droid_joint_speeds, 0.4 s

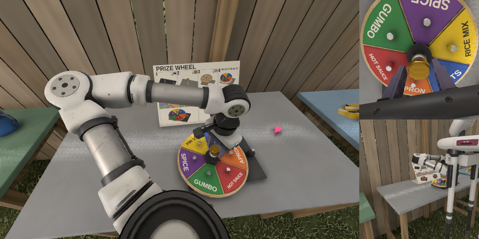R joints -42 108 77 139 68 84 -36, 494 -160 114, 0 0 -100, 88 47 0, 47. Torso joints 577. Base. Camera 249 -7 548, 68 -6 -73, -9 -100 0

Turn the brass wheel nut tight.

[0.00, -0.02, -0.01, 0.01, 0.02, 0.02, -2.13, 0.57, 0.000, 0.000, 0.000, 0.000]
